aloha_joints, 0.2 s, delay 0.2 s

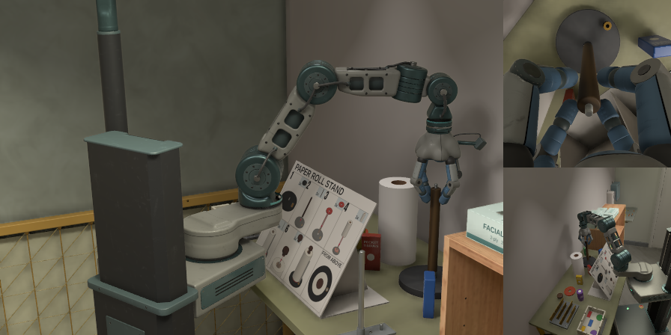R joints 11 48 25 76 0 79 148, 450 -398 242, 0 0 -100, -90 44 0, 36, tips 0 -27 157, 28 0 157, 0 27 157, -28 0 157. Torso joints 589. Base. Camera -1122 -1092 808, 75 60 -28, 62 -78 -3
[0.190, 0.829, 0.437, 1.324, -0.008, 1.382, 2.587, 0.22, 0.000, -0.027, 0.157, 0.028, 0.000, 0.157, 0.000, 0.027, 0.157, -0.028, 0.000, 0.157, 0.589, 0.000, 0.000, 0.000]

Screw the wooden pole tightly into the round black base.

[0.268, 0.730, 0.398, 1.375, 0.005, 1.370, 1.714, 0.22, 0.000, -0.028, 0.157, 0.027, 0.000, 0.157, 0.000, 0.027, 0.157, -0.028, 0.000, 0.157, 0.589, 0.000, 0.000, 0.000]
